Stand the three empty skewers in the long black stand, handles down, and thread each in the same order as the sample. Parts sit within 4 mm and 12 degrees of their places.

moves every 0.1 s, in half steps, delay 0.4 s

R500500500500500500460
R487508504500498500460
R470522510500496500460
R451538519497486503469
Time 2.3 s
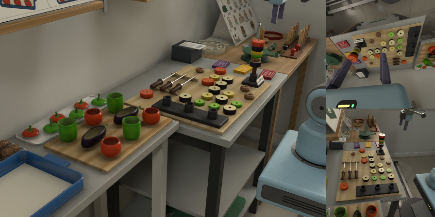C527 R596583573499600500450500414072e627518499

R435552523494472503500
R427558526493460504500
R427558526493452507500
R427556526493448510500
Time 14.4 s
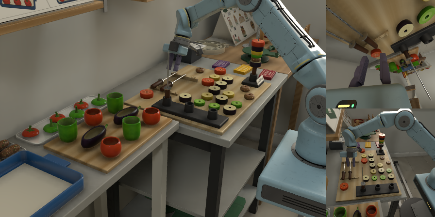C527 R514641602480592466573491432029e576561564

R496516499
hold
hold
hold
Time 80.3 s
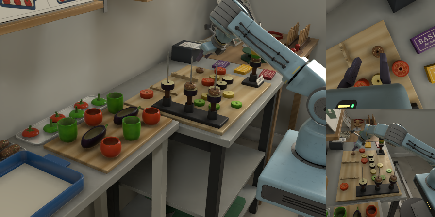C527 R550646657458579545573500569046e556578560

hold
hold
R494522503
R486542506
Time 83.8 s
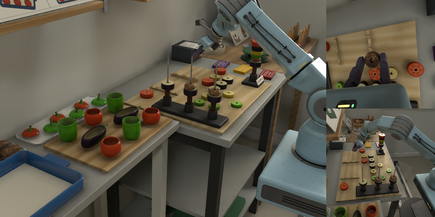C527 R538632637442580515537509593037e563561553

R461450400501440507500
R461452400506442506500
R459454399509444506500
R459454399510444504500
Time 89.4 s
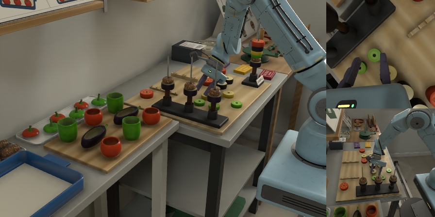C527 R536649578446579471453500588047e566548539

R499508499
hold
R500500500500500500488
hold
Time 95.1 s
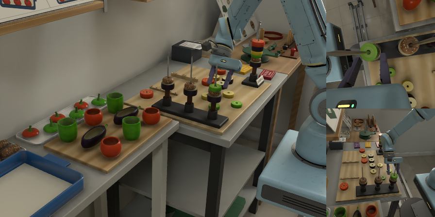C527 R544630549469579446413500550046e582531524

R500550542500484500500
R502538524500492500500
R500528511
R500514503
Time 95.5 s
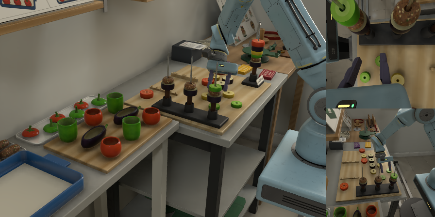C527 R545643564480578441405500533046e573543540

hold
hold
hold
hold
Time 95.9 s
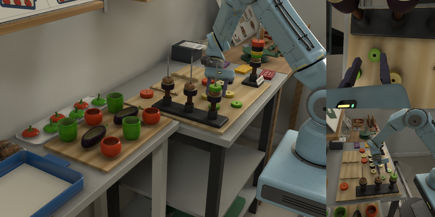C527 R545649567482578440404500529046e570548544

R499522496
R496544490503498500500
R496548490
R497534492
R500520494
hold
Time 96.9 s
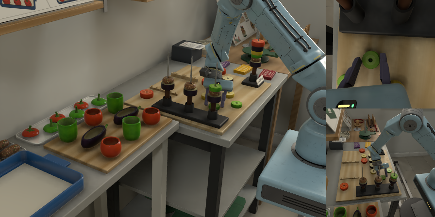C527 R545659565483579441404500528046e566553547

hold
R500500500500500500491
hold
hold
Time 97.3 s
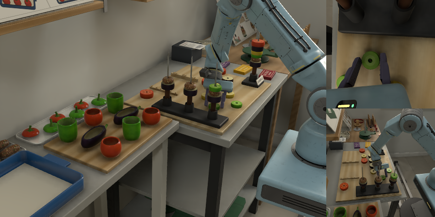C527 R545659565483579441404500528041e566553547

R500500500500500500505
hold
hold
hold
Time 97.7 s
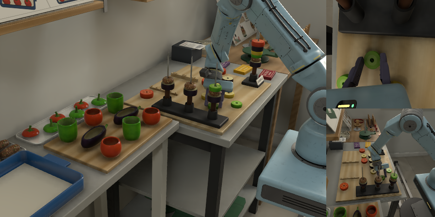C527 R545659565483579441404500528038e566553547

hold
R497478500
R496450499
R491426497
R484412499
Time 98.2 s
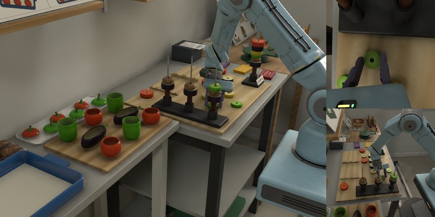C527 R545659565483579441404500528039e566553547

R477404497
R472400497497502500500
R466402498497510500500
R462402499500518500500e522468460
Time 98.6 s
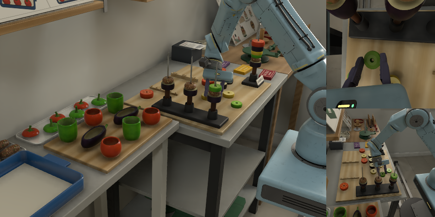C527 R542644565483579442404500529039e571545540

R460404495500524500500e521470456
R459410491499526501500
R462422488499524501500
R469440483500520500500
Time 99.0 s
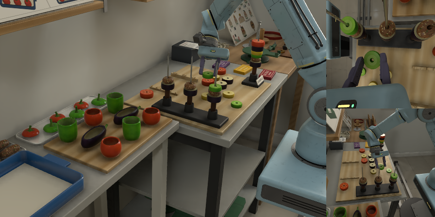C527 R536622564479579443406501535039e577537532

R476460482
R484476482501504501500
R493490490
hold
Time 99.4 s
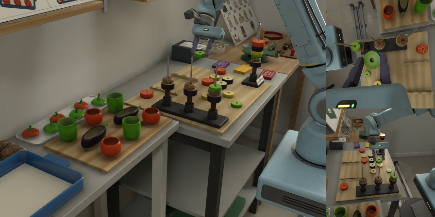C527 R528605561469579447414501551039e582532524

hold
hold
hold
R490500485
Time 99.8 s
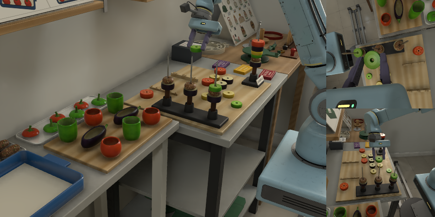C527 R526602559468579448415500552039e583530522

R483500469
R483502466
R488506478
R493516490
R497526497
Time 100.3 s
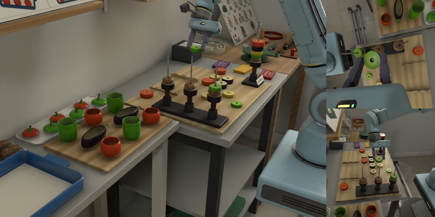C527 R524602557468579448415500553039e583530520

R500540500
R500552500
R500562500
R500566500
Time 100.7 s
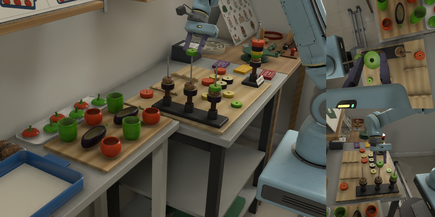C527 R522604552468579448415500552039e582530519

R501562499
R500554500
R500538500
R500528500
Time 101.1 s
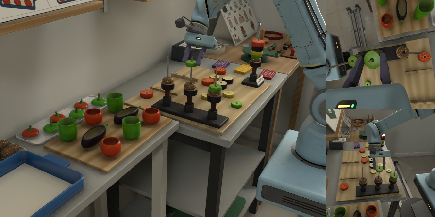C527 R522616553468579448415500552039e576534522

R501516499
R500506500500500500510
R500500500500500500507
hold
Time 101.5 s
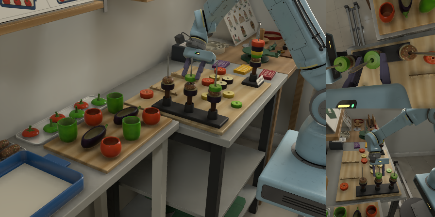C527 R522627552468579448415500552039e572537524

hold
hold
hold
R516502521
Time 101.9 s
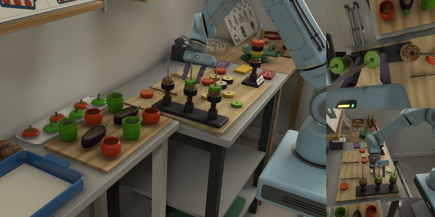C527 R522628552468579448415500553046e572537524

R536504541500498500500
R561516549500490500500
R580528547500480500500
R592536543499474499500
R595540537499468499500
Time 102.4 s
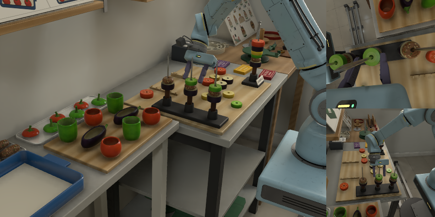C527 R524629555468579448415500552046e572537525

R595544531500468500500e506522548
R592548529500468500500
R582544522499474499500
R567538518499482499500
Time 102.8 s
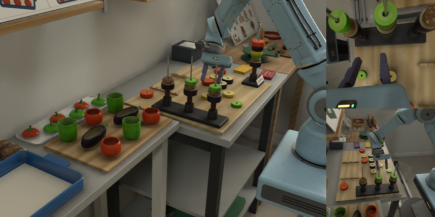C527 R545636566478579442406500535046e576541539

R545532511
R523524505500498500500
R510514501
hold
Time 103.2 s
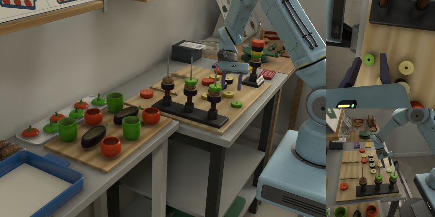C527 R563646572490578439401500517046e577546548

hold
hold
hold
R500522494
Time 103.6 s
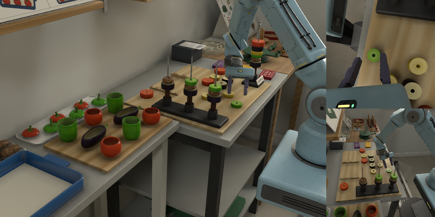C527 R566649572490578439401500516046e578547550

R501544490503498500500
R500546489
R500534492500500500500
R499520496
R500508500
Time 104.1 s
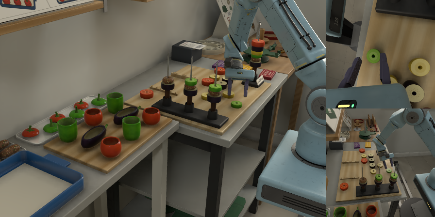C527 R566654571491579439401500515046e576549552

R501502499
R500502500500500500490
R500500500
hold
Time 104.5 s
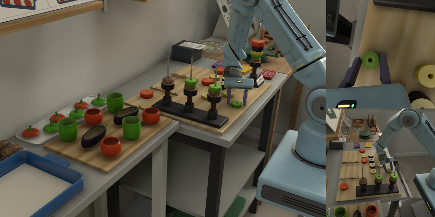C527 R566659570491579439401500515046e574552553

hold
R500500500500500500492
hold
hold
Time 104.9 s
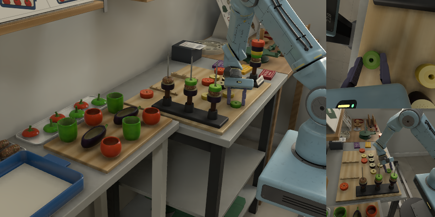C527 R566659570491579439401500515040e574552554

R500500500500500500505
hold
hold
hold
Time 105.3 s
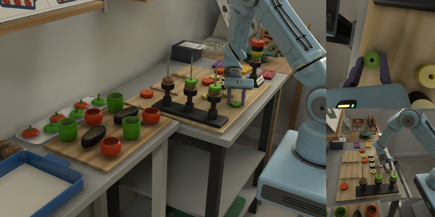C527 R566659570491579439401500515038e574552554

hold
R494476500
R487452502503502500500
R473432502504508501500
R456424502506514506500
R439422502510520510500
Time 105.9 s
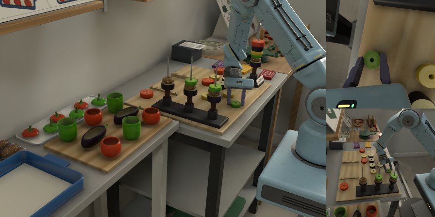C527 R566659570491579439401500515038e575551553

R429426504511526511500
R421430507510528510500
R415434507507526510500
R411440505501526507500
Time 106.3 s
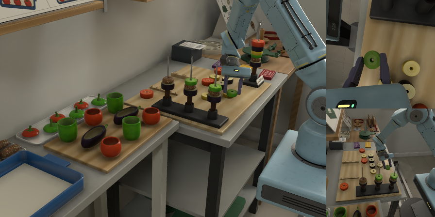C527 R559643570484581443403497523038e579541543

R411444505497524503500
R411444505494524500500
R414444505491522497500
R417442502489520494500e469514489
